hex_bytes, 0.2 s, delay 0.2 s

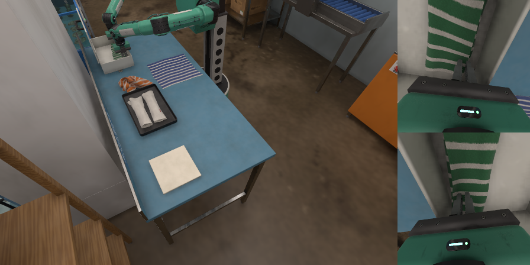R -654 943 1573, 0 100 0, -87 0 -48, 7. L -555 940 1390, -1 100 1, 88 0 47, 9. Base. Camera 967, -1 80 60, 100 1 0

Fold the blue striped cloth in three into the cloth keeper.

7FD7FF759800800800EBD7FF8037528007F3801EA8800800800
